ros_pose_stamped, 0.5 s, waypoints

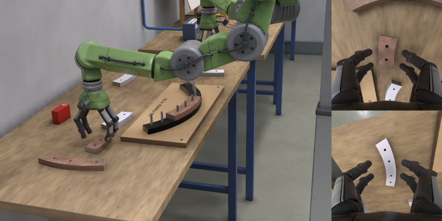R 462 -544 116, 0 0 -100, 13 99 0, 66, tips 18 -41 147, 18 41 146, -18 41 146, -18 -41 147. L 581 240 46, 0 0 -100, 100 1 0, 66, tips 19 41 146, 18 -41 147, -18 -41 146, -18 41 146. Base. Camera -196 1526 710, 36 -85 -37, -93 -37 -5
right_pose: {position: {x: 0.4618, y: -0.5436, z: 0.1162}, orientation: {x: 0.063, y: 0.998, z: 0.001, w: 0.001}}
right_gripper: {position: 0.0663}
right_thumb: {thumb_x: 0.0179, thumb_y: -0.0413, thumb_z: 0.1467}
right_index: {index_x: 0.0184, index_y: 0.0410, index_z: 0.1461}
right_middle: {middle_x: -0.0184, middle_y: 0.0411, middle_z: 0.1463}
right_ring: {ring_x: -0.0184, ring_y: -0.0412, ring_z: 0.1469}
left_pose: {position: {x: 0.5813, y: 0.2397, z: 0.0465}, orientation: {x: -0.705, y: -0.710, z: 0.002, w: 0.002}}
left_gripper: {position: 0.0655}
left_thumb: {thumb_x: 0.0186, thumb_y: 0.0408, thumb_z: 0.1461}
left_index: {index_x: 0.0184, index_y: -0.0407, index_z: 0.1466}
left_middle: {middle_x: -0.0184, middle_y: -0.0406, middle_z: 0.1464}
left_ring: {ring_x: -0.0184, ring_y: 0.0406, ring_z: 0.1460}
base: {forward: 0.0000, left: 0.0000, turn_left: 0.000}

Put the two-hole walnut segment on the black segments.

right_pose: {position: {x: 0.4620, y: -0.5437, z: 0.1161}, orientation: {x: 0.063, y: 0.998, z: 0.001, w: 0.000}}
right_gripper: {position: 0.0666}
right_index: {index_x: 0.0184, index_y: 0.0421, index_z: 0.1461}
right_middle: {middle_x: -0.0184, middle_y: 0.0413, middle_z: 0.1463}
right_ring: {ring_x: -0.0184, ring_y: -0.0411, ring_z: 0.1470}
left_pose: {position: {x: 0.5834, y: 0.2410, z: 0.0191}, orientation: {x: -0.701, y: -0.713, z: -0.001, w: -0.001}}
left_gripper: {position: 0.0650}
left_thumb: {thumb_x: 0.0185, thumb_y: 0.0401, thumb_z: 0.1461}
left_index: {index_x: 0.0184, index_y: -0.0406, index_z: 0.1467}
left_middle: {middle_x: -0.0184, middle_y: -0.0409, middle_z: 0.1464}
left_ring: {ring_x: -0.0184, ring_y: 0.0404, ring_z: 0.1460}
